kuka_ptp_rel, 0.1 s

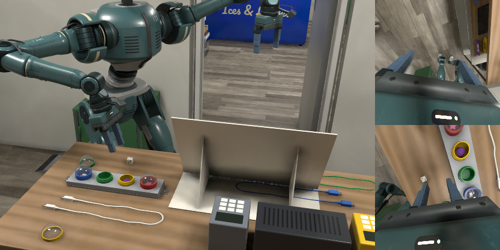R joints 108 83 -120 120 -98 61 12, 408 -344 872, 27 14 -95, 45 -89 0, 44. L joints 126 45 -113 82 -66 97 -147, 500 290 1095, 0 0 -100, 0 -100 0, 110. Torso joints 351. Base. Camera 1387 -963 1492, -65 62 -43, 69 73 1

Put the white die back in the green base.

R: PTP_REL {A1 -1.55, A2 3.00, A3 -0.74, A4 1.54, A5 -0.51, A6 -6.31, A7 -4.99}
R: GRIP(40.5)
